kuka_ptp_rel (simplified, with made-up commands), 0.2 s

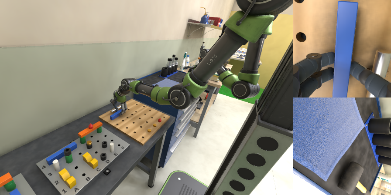R joints 31 -21 137 0 -108 -1, 382 -395 1094, 65 -37 -67, 58 -34 74, 126, tips 0 -75 146, 12 74 147, -12 74 147. L joints -9 16 67 -8 -44 -167, 623 147 893, 0 0 -100, 100 0 0, 15, tips 0 16 145, 12 -16 146, -12 -15 147. Torso joints 802. Base. Camera 80 728 1439, 45 -76 -47, -82 -56 11

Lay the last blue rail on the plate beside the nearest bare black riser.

L: PTP_REL {A1 -0.01, A2 -0.60, A3 3.78, A4 0.41, A5 -3.15, A6 -0.59}
L: GRIP(0.3)
